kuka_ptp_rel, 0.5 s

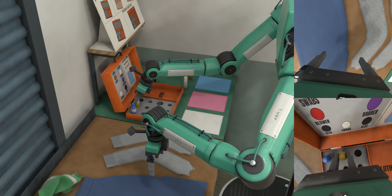R joints 40 -9 -25 54 -2 -71 27, 764 -19 74, 42 -1 -91, 0 -100 1, 25. L joints 22 53 -31 99 56 -92 26, 522 419 115, 0 0 -100, 0 -100 0, 110. Torso joints 771. Base. Camera 251 1264 999, 28 -78 -55, -95 -32 -3

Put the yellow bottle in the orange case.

R: PTP_REL {A1 0.00, A2 -0.13, A3 -0.02, A4 -1.99, A5 -0.15, A6 1.93, A7 0.18}
R: GRIP(20.3)
